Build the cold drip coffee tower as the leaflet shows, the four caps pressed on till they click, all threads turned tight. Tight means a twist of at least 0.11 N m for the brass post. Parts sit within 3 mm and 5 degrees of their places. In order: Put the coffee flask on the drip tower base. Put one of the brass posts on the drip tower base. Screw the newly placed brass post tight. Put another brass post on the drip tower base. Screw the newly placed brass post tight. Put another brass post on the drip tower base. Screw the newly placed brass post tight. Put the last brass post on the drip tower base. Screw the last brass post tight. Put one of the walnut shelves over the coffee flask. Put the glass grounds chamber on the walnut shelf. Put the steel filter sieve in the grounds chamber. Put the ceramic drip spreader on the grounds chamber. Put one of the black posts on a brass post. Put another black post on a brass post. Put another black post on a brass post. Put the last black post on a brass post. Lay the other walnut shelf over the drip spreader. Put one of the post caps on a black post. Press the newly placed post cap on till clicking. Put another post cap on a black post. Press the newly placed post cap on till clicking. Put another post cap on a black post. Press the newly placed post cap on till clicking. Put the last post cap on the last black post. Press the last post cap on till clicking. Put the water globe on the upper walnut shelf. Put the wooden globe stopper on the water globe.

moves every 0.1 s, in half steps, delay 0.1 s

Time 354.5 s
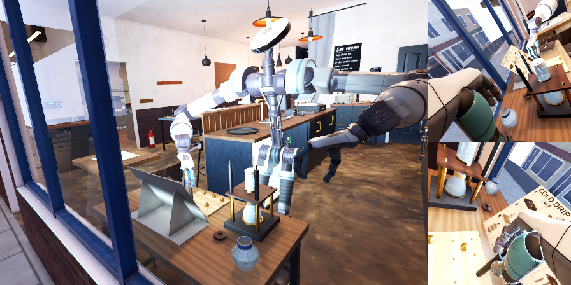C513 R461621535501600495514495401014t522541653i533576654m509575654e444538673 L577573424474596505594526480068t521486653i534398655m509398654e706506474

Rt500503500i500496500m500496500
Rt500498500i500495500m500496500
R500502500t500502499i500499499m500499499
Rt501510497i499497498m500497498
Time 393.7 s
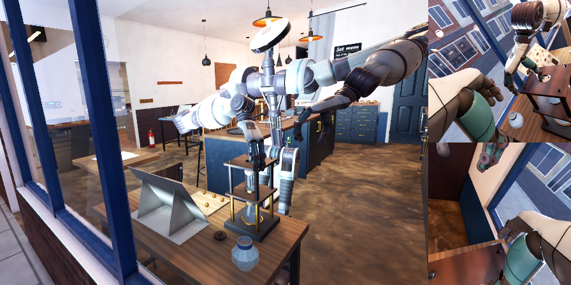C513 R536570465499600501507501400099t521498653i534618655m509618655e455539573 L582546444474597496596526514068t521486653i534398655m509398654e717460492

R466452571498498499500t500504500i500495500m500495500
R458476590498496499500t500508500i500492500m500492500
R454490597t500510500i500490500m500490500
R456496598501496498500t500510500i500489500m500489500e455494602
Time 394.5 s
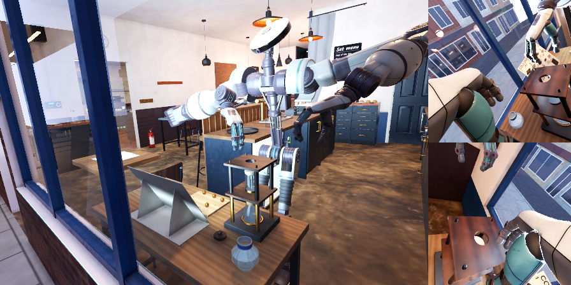C513 R520561501500600497510497401064t522515654i534599655m509599655e438534608 L582546444474597496596526514068t521486653i534398655m509398654e717460492

R458550590t500508500i500495500m500495500
R462554585501498498500t500501499m500497499
R464560579501498498500t500499500i500499500m500498500
R465566575500498500500t500501500i500499500m500499500
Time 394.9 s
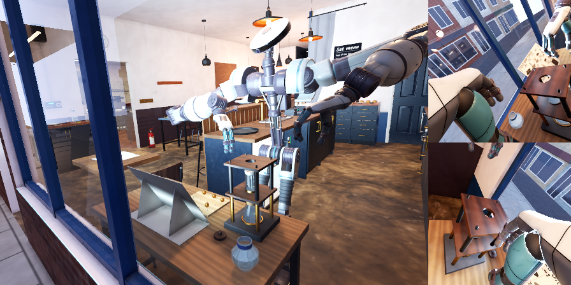C513 R511571520500600496512496401047t522524653i534591655m509592655e435535637 L582546444474597496596526514068t521486653i534398655m509398654e717460492

R469576566500498500500t500504500i499498500m500498500e509492608
R476584556498498499500t500511498i499494499m500495498e514494591
R482594541t500502500i500499500m501500500
R486600527i500502500
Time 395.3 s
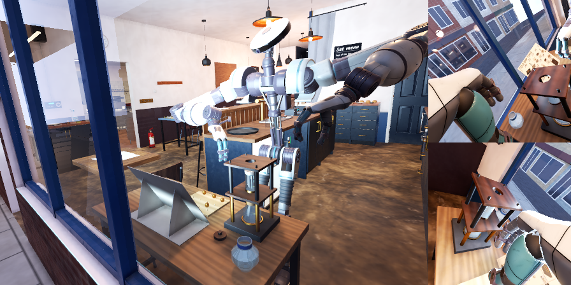C513 R505587535500600495514495401041t522527653i533589654m509589654e438534660 L583546444474597496596526514068t521486653i534398655m509398654e717460492

R492606512m500502501
R497606503t500498500
R500606500
R500604500500498500500e518538497
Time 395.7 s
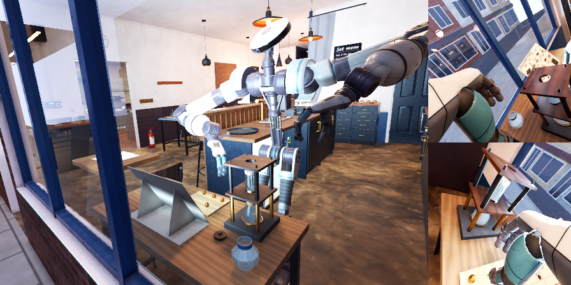C513 R503609538501600495514495401043t522526653i533590654m509590654e443541667 L583546444474597496596526514068t521486653i534398655m509398654e717460492

R500600500e518536495
R500594500e520538495
R501574502e517532498
R501550502e511522499
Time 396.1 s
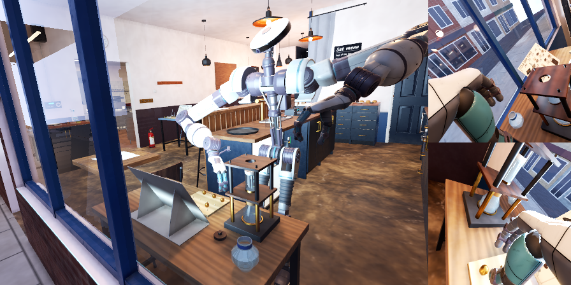C513 R503631538501600495515495401044t521526653i533591654m509590654e447549666 L582546444474597496596526514068t521486653i534398655m509398654e717460492

R501524498
R500508500
hold
hold
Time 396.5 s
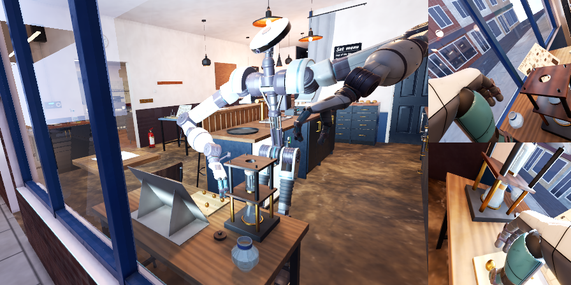C513 R503638539501600495515495401044t521526653i533591654m509590654e448553665 L582546444474597496596526514068t521486653i534398655m509398654e717460492

R499518502
R499536502t500502500i500499500m500498500
R501542502t500505500i500496500m500495500
R500534500
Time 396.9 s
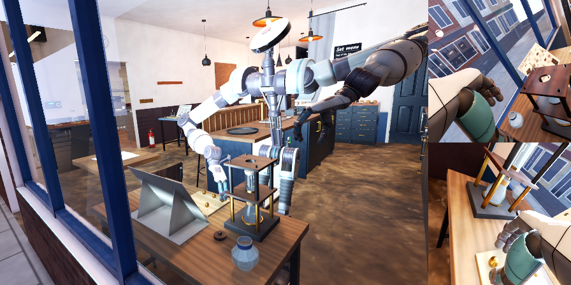C513 R503643539501600495515495401042t522527653i533590654m509589654e449554665 L583546444474597496596526514068t521486653i534398655m509398654e717460492

R500520500t500504500i500496500m500496500
Ri500499500m500499500
Rt501509498i500496499m500496498
Rt501513497i500494499m500494498
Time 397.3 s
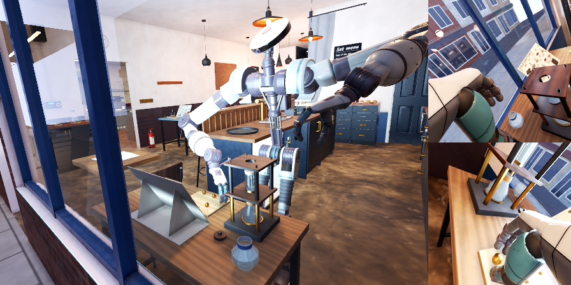C513 R503646539501600495515495401034t521531653i533586654m509584654e450556665 L583546444474597496596526514068t521486653i534398655m509398654e717460492

Rt501518495i499491498m500491497
Rt501516496i499491498m500492498
Rt499490503i501504501m500503502
Rt499495502i500500501m500502502
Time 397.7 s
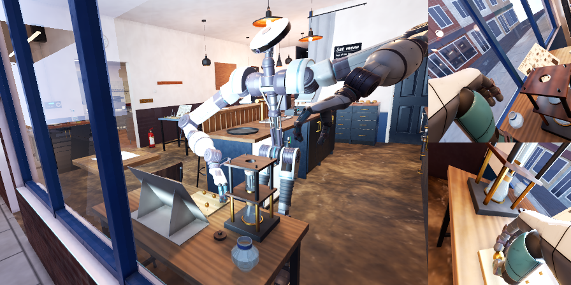C513 R503647539501600495515495401015t522543651i533580653m509578653e451556665 L582546444474597496596526514068t521486653i534398655m509398654e717460492

Rt500505498i500496499m500497499
Rt502520494i499489497m499490496
hold
Rt501514496i499491498m500493498
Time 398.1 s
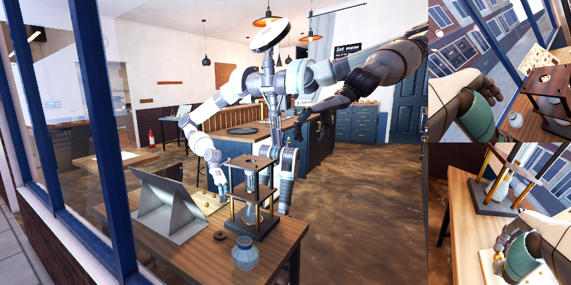C513 R503647539501600495515495401012t522544650i534578653m508576652e451556665 L583546444474597496596526514068t521486653i534398655m509398654e717460492

Rm500493498
Ri498490498
Rt501515495i498490497m500492497
Ri498490497
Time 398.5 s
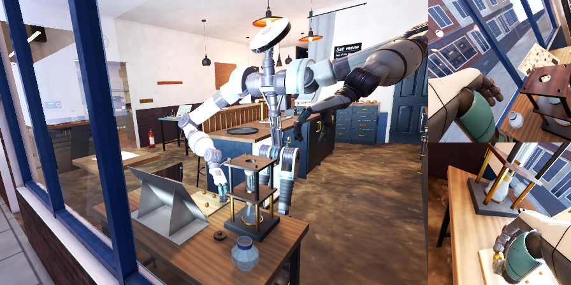C513 R503647539501600495515495401012t522544651i534578654m508575653e451556665 L583546444474597496596526514068t521486653i534398655m509398654e717460492

hold
hold
R500472500
R500442500t500510497i499493498m500496499
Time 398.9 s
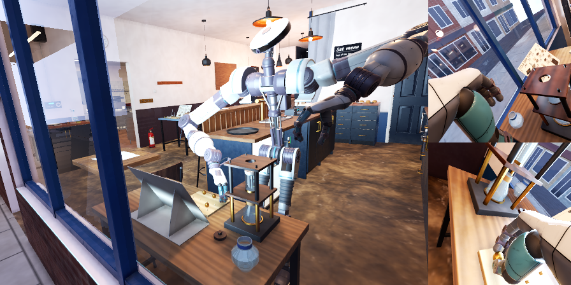C513 R503646539501600495514495401012t522544651i533578654m509575653e451556665 L583546444474597496596526514068t521486653i534398655m509398654e717460492

R500418500i499492498
R502406501m500495499e476456504
R501396498t501512497e475452501
R501394496t501515496i499491498m500494498e478456498
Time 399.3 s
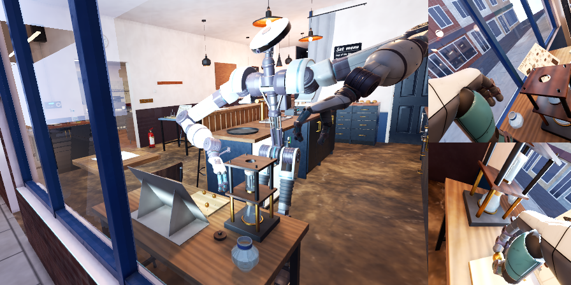C513 R503627539500600495514495401012t522543651i534577654m509575653e447549667 L583546444474597496596526514068t521486653i534398655m509398654e717460492

R504398493t502517494i498490497m500493497e478464490
R509398484501502498500e479470480
R511400474t502518494i498488497m499491497e481478464
R515400463502502501500i498488496e481486449
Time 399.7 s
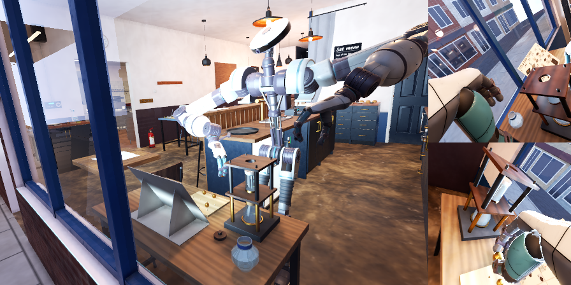C513 R505602536501600495513494401011t522544651i534577654m509575653e441540663 L582546444474597496596526514068t521486653i534398655m509398654e717460492

R521410454502504501500e484494431
R524412444500504500500e486498417
R527416441500504500500e486500407
R527418439500504500500e489498399
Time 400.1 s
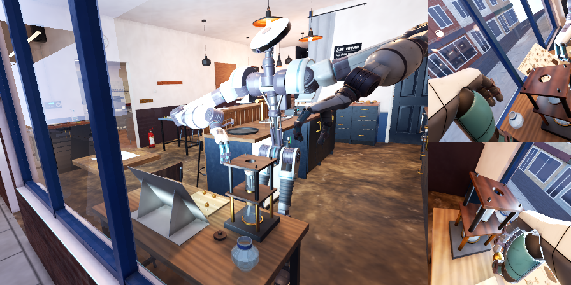C513 R509585526501600495511495401011t522543652i533576654m508574654e438539651 L583546444475597496596526514068t521486653i534398655m509398654e717460492

R526418437500504500500
R528420437500504500500
R528424435500504500500
R532428430500504500500
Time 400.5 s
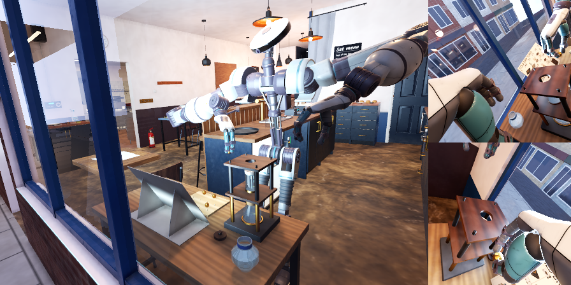C513 R514567512500600495508495400011t522543652i533576654m508574654e436538629 L582546444475597496596526514068t521486653i534398655m509398654e717460492

R535440420500504500500e514480383
R538456415500506500500e522484384
R540474409499506502500e529492388
R543490406498506501500e538502394
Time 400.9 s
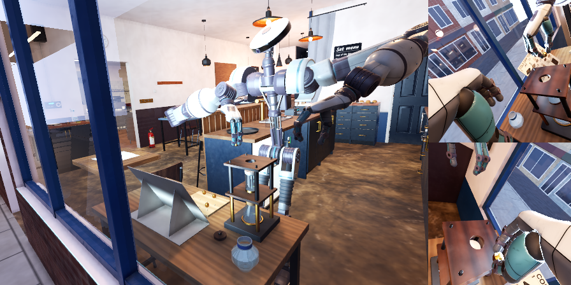C513 R522556495501600496504496400011t522543652i533576654m508574654e439534604 L583546444475597496596526514068t521486653i534398655m509398654e717460492

R541504405498506499500e543508404
R541516405498506499500e545510413
R540522409498506501500
R538522415498506501500
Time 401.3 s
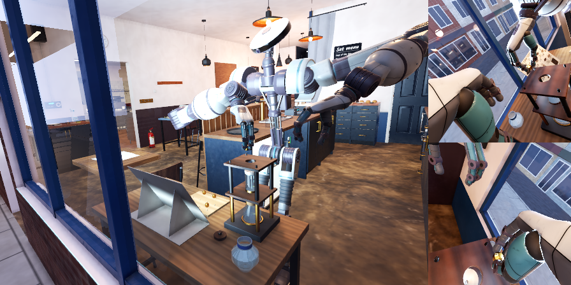C513 R531557474500600496500496400011t522543652i533576654m508574654e448535582 L583546444475597496596526514068t521486653i534398655m509398654e717460492

R528524435
R515528461498502499500
R505530483
R501526496t501519494
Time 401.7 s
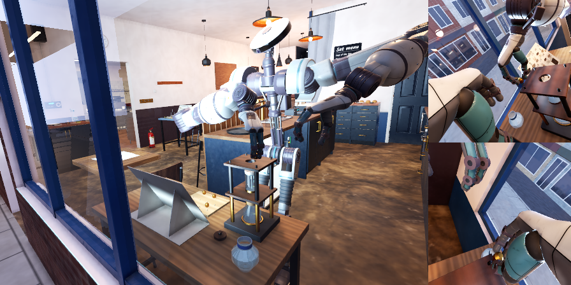C513 R536563462500600497497497400011t522543652i533576654m508574654e457537570 L583546444474597496596526514068t521486653i534398655m509398654e717460492

R499516502
R499506502
hold
hold
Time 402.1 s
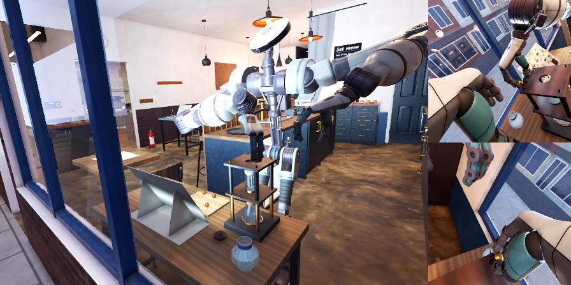C513 R536565462500600496497496400011t522543652i533576654m508574654e457540570 L582546444474597496596526514068t521486653i534398655m509398654e717460492

R500508500
R502512501
R502514501
R501510498
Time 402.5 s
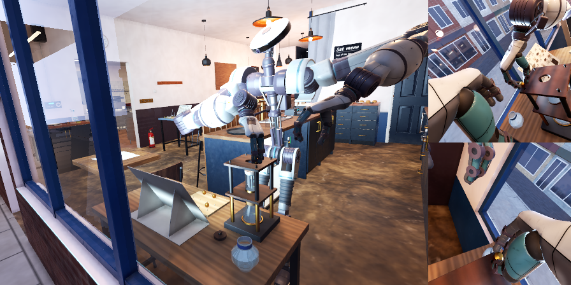C513 R536567462500600496497496400011t522543652i533576654m508574654e457541571 L582546444474597496596526514068t521486653i534398655m509398654e717460492

R500510500
R500508500e498498501
R500508500e498498501
R500506500
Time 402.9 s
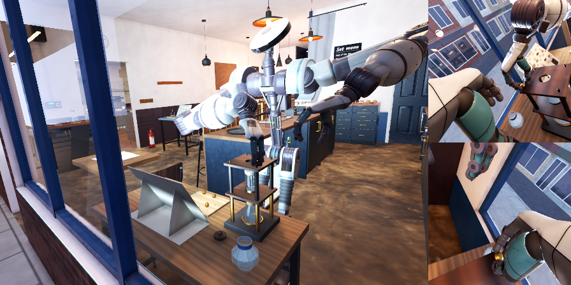C513 R536569461500600496497496400011t522543652i533576654m508574654e458541571 L583546444474597496596526514068t521486653i534398655m509398654e717460492

R500506500
R500502500
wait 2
Rt500510497i499494498m500496498
Rt500501500i500499500m500499500
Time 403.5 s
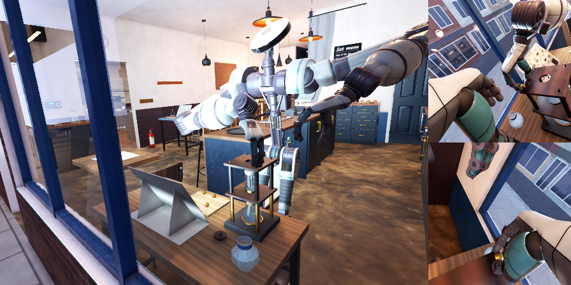C513 R537570462500600496497496400011t522543652i533576654m508574654e458542571 L583546444474597496596526514068t521486653i534398655m509398654e717460492

Rt500499500i500501500m500501500
hold
Rt500500499i500501500m500501500
Rt500499500i500501500m500501500
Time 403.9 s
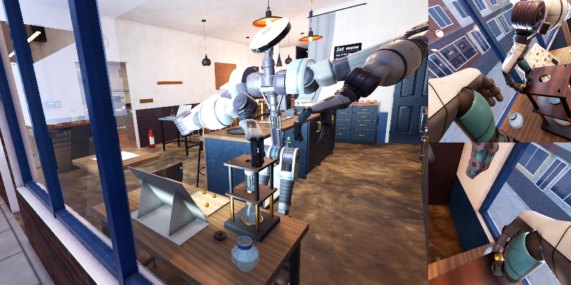C513 R536570462500600496497496400015t522541653i534578654m508575654e458542571 L582546444474597496596526514068t521486653i534398655m509398654e717460492

Rt500495500i500505500m500506500
Rt500492501i500507500m500509500
Ri500505500m501507500
Ri500501500m501503500
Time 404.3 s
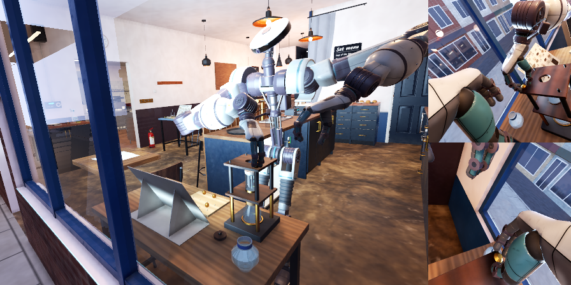C513 R537570462500600495497495400024t521536653i534583655m508581654e458542571 L583546444474597496596526514068t521486653i534398655m509398654e717460492

Rt500499500
hold
Ri500499500
hold
R500498500
R500494500
R500492500
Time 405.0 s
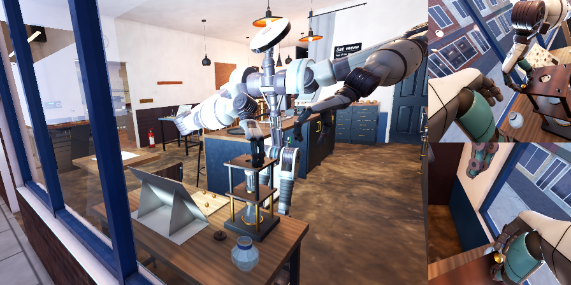C513 R536570462500600496497496400029t521533653i534583654m509584654e457541571 L583546444474597496596526514068t521486653i534398655m509398654e717460492

hold
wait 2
Rt500503500i500497500m500497500
Rt500504500i500495500m500496500
Rt500504500m500496500
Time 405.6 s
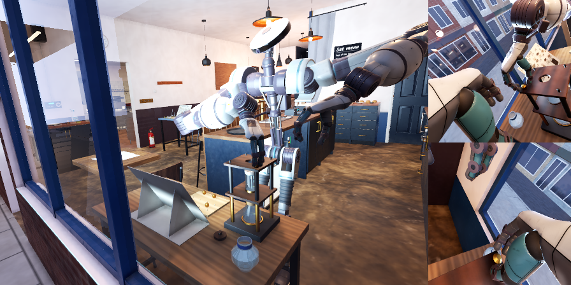C513 R536569462500600496497496400028t522534653i534583655m509583654e457541571 L583546444474597496596526514068t521486653i534398655m509398654e717460492

Rt500504500i500495500m500496500
Rt500503500i500495500m500496500
Rt500503500i500495500m500496500
Rt500503500i500495500m500496500
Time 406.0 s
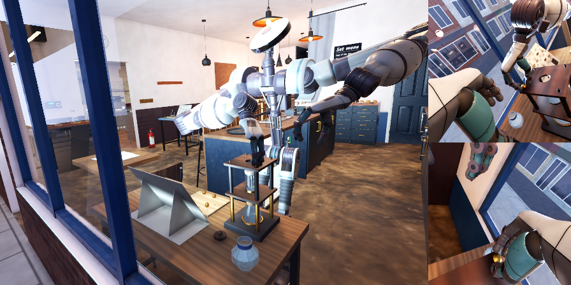C513 R536569462500600495497495400016t522539653i534575655m509577654e457541571 L583546444474597496596526514068t521486653i534398655m509398654e717460492

Rt500504500i500495500m500496500
Ri500499500m500496500
Rt500499500m500496500
Rt500501500i500498499m500501500
